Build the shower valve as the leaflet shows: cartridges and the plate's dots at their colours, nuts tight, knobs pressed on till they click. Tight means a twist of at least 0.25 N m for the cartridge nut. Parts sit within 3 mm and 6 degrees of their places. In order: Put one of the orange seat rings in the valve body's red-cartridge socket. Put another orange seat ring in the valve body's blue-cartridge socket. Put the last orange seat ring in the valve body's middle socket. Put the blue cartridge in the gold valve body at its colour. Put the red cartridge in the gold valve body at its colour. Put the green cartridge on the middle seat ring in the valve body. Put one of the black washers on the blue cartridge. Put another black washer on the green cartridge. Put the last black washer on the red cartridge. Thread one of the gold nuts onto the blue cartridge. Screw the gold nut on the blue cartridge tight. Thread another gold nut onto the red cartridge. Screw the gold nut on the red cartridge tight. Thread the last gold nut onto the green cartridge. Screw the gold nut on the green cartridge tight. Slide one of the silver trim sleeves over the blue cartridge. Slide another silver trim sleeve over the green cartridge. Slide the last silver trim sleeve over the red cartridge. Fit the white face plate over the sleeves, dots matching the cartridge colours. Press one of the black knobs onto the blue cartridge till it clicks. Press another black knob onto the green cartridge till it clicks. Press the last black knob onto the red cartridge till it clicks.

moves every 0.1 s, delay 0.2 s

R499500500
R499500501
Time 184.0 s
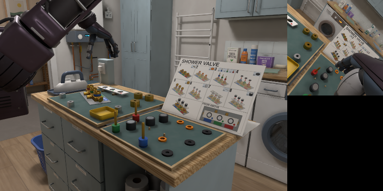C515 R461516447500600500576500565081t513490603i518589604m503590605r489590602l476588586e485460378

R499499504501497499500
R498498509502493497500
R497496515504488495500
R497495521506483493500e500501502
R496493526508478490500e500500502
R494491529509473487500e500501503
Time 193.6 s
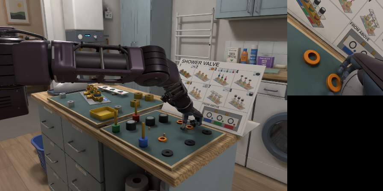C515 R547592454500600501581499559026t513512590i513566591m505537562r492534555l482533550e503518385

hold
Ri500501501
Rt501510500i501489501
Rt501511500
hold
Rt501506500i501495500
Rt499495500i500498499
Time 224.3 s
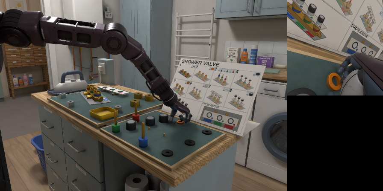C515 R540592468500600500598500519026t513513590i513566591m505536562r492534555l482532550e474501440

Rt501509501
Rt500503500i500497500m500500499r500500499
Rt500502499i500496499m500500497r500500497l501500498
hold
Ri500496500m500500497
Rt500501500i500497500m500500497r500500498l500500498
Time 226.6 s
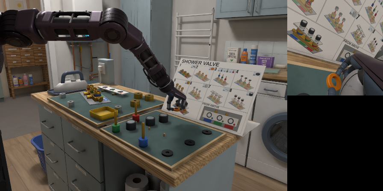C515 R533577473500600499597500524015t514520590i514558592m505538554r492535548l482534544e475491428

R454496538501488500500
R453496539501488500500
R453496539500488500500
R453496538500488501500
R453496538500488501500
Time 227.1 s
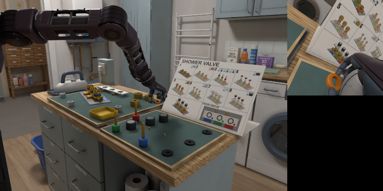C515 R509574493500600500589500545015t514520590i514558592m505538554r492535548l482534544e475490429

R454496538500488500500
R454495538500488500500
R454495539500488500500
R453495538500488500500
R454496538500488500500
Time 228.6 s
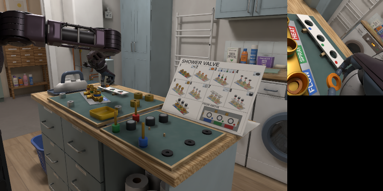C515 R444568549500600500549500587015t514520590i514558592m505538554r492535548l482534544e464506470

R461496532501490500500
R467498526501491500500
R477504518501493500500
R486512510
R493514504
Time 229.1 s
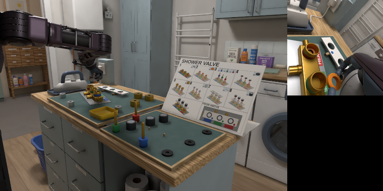C515 R426568564500600500533501594015t514520590i514558592m505538554r492535548l482534544e452509484

hold
hold
hold
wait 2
R500499499
R500499498
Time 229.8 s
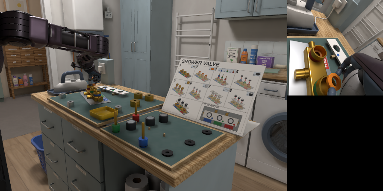C515 R424572565500600500533500595015t514520590i514558592m505538554r492535548l482534544e450511485

R500499498
hold
hold
R500503499
R500508499
R499510499
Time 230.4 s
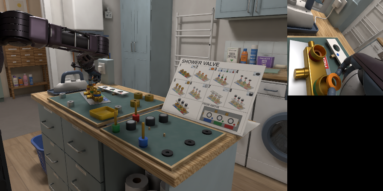C515 R425572565500600500533500594015t514520590i514558592m505538554r492535548l482534544e451511485

R499509499t500503499i501496498
R499506499t500501500i500499500
Rt500499500i500501500
Rt500497500i500503500
Rt499494501i499505500
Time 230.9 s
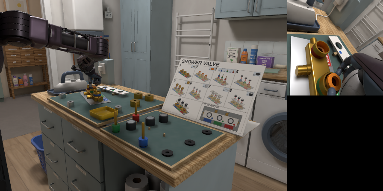C515 R425576565500600500533500594016t514520591i514559592m505538554r492535548l482534544e450513485

Rt499493501i499506500m500499504r500499503l500500501
Rt500496500i499504500m500499506r500499504
Rt500499499m500499506r500499503l500499504
Rm500500505
Rr500500502l500500503
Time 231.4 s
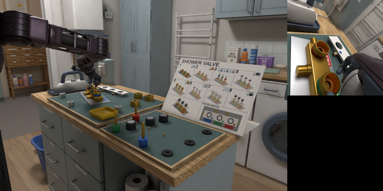C515 R425576565500600500533500595025t513513591i513565592m505536559r492534552l482534546e450513485

Rl500500501
Rm500500501l500500501
Rr500500502l500500501
hold
R499495499
R499489499r500500501l501499501
R499484499
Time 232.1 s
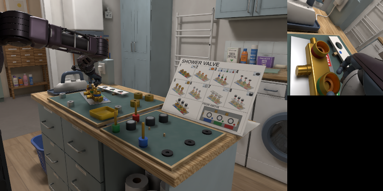C515 R425575565500600500533500595024t513514590i513565592m505536562r492534555l482534549e450513485

R499484499
R499488499
R499493499
hold
hold
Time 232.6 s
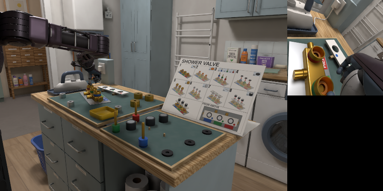C515 R425569565500600500533500594024t513514590i513565592m505536562r492534555l482533550e451510485

hold
Rt500500501i500501502m500500501
Rt501497507i500506508m499501510
Rt502488513i502515513m499508527
Rt500480512i504520510m499532539
Rt499480506i506516504m501550532
Ri503507500m501540516
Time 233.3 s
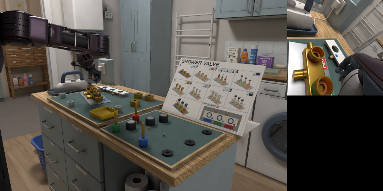C515 R425569564500600500533500594047t515503603i515581604m504544589r492534555l482533550e451510485

Rt499494499i503503500m501524502
Rm500511499
hold
hold
R504498490500503500500t500511501i500486501m500487500
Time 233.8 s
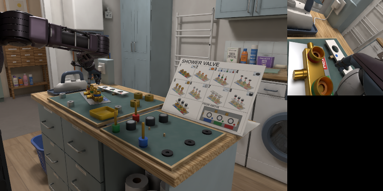C515 R425569564500600500533500594081t513490603i520589604m505589605r492534555l482533550e451510485

R510498479500506500500m500487500
R517497465500510500500t500514500i500487500m500487500
R522495455500512500500t500511500i500490500m500488500
R525495448500514500500t500506500i500495500m500495500
R526495446499515500500t500507500i500495500m500495500
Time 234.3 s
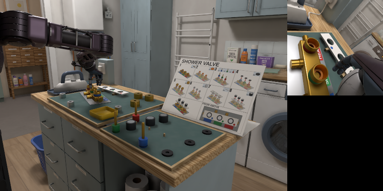C515 R431568553500600500544500590056t513504604i520573605m505574605r492534555l482533550e459508476

R526495446499516500500t500504500i500499500m500499500
R526495447499516499500t500508500i500498500m500497500r500500498l500500498
R526496446499516499500t500502500m500499500r499500500l500501500
R526496446499516500500t500506500i500496500m500496500r500500499l500500499
R526495446499516500500t500498500i500499500m500499500r500500501l500500501
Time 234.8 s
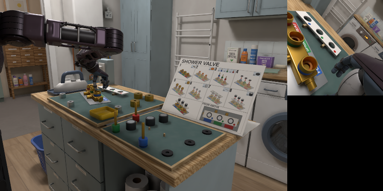C515 R444566526500600500566500575043t513513604i520568605m505569605r492534554l482533549e470503457

R526495447499515500500
R526496446499515500500
R526496446499516500500i500501500
R526496446499516500500e502479454
R526495447500516500500
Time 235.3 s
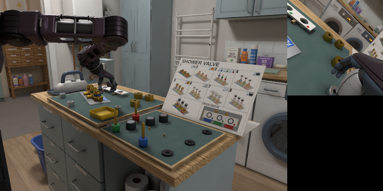C515 R458564499500600500583500555043t513512604i520567605m505568605r492534555l482533550e475493436

R526495448500515500500
R525496447499515500500
R525496447499515500500e488477454
R526495447499516500500e484480456
R526495447500516499500
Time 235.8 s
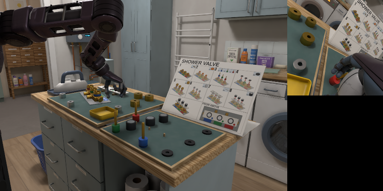C515 R471562473500600500595500532044t513511604i520567605m505568605r492534555l482533550e472482413

R526496447499516499500
R526495448500515500500
R526495448500515500500e476483466
R526495447499516500500e477486470
R526495448499516500500
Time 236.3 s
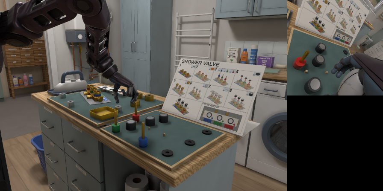C515 R484560446500600500600500505044t513511604i520567605m505568605r492534555l482533550e461472393

R525495450499515500500
R523496454500514499500
R518498463500512499500
R513501473500509500500e496496499
R508508484499505500500e504499506
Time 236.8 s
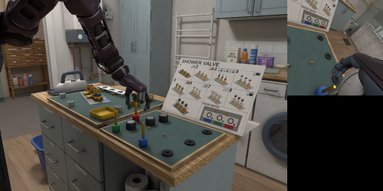C515 R496558422500600500598500480044t513511604i520567605m505568605r492534555l482533550e452466384

R504514491e507505506
R501511497
hold
hold
R498500501
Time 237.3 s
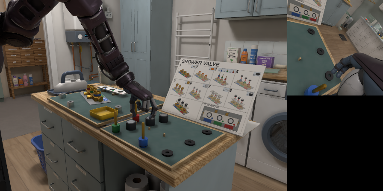C515 R499562417500600500597500476044t513511604i520567605m505568605r492534555l482533550e453467385

hold
hold
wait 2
R499499503
hold
hold
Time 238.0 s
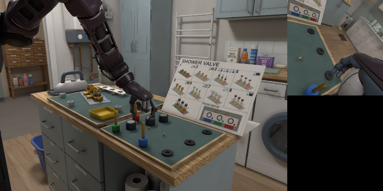C515 R499562417500600500597500476044t513511604i520567605m505568605r492534555l482533550e453467385

hold
R499508501
R500517501
R500526501
R499529501
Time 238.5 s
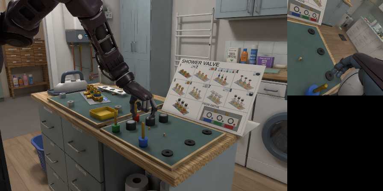C515 R499564417500600500597500476044t513511604i520567605m505568605r492534555l482533550e455470385

R499530501
R499529501
R499526501
R499520501
R499511501
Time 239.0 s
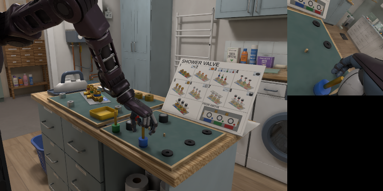C515 R499579417500600500597500476044t513511604i520567605m505568605r492534555l482533550e460482387

R498504501
hold
Rt500506500i500494500m500494500
Rt500512500i500488500m500488500
hold
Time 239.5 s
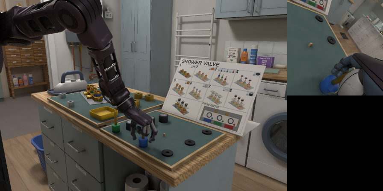C515 R499583417500600500597500476044t513511604i520567605m505568605r492534555l482533550e460484387

Rt500505499i500498499m500498499
Rt500507498i500499499m500499499r500500498l500500498
Rt501512497i499496499m500497498l501500498
Ri499495499r500500497
Rt501511497i499492498m500493498l501501498
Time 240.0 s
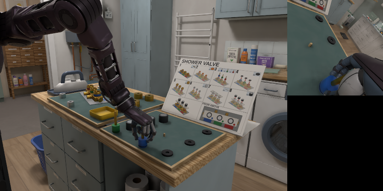C515 R499583417500600500597500476027t513520604i520560605m505560605r492534554l482533549e460484387

Rr500500498
Rr500500498l500500498
Rr500500498l500500498
hold
R499493501t501512498i499494499r500500498l500500498
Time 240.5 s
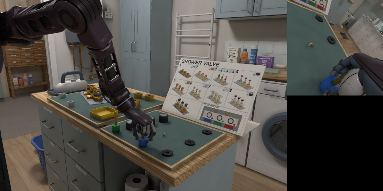C515 R499583418500600500597500476025t513521604i520559605m505559605r492534551l482533546e460484387

R499483501e495489496
R496474507
R491468515t501512497r500501498l500501499
R488471522500497500500
R487481524500492500500
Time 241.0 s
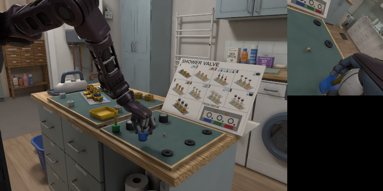C515 R498575420500600500597500476025t513521604i519559605m505559605r492534549l482534544e459478387

R485491528500488500500
R481495536501485500500
R476496545500484500500e512506515
R473497551500484500500r500501499l500501499e515512519
R472497554500484500500
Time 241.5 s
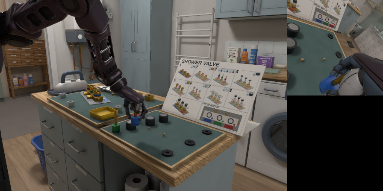C515 R490569436500600500600500496025t513521604i519559605m505559605r492535548l482534543e461475391

R472497555500483500500
R471497555500483500500
R471497554500483500500
R472497553500484500500e515517534
R472497554500483500500e513520536
